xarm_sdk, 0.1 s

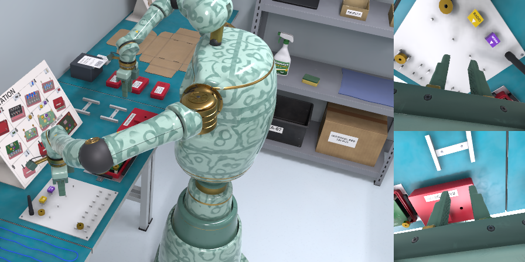R 413 -250 130, 0 -1 -100, -13 -99 1, 32. L 474 287 70, 0 -1 -100, 43 -90 1, 32. Base. Camera -62 1337 1226, 8 -79 -61, -98 -18 10
right.set_servo_cartesian([413.3, -249.7, 130.0, 179.6, -0.3, -7.5])
right.set_gripper_position(248)
left.set_servo_cartesian([473.6, 287.1, 70.5, 179.7, 0.4, 25.5])
left.set_gripper_position(245)
base.move(0.0, 0.0, 0.0)

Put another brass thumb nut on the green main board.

right.set_servo_cartesian([413.4, -249.8, 129.9, 179.6, -0.3, -7.5])
left.set_servo_cartesian([503.1, 327.0, 64.9, 180.3, 0.1, 46.1])
base.move(0.1, -0.2, 0.0)
